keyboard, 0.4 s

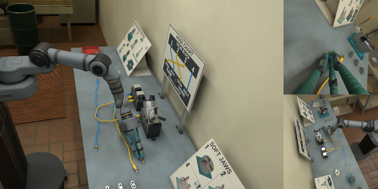R 104 1003 727, 41 59 -69, 30 -80 -51, 16. Base. Camera 1025, 7 63 77, 99 -11 0

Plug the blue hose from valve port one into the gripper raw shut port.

> a9 r52 w17 i4 q10 j3 x16
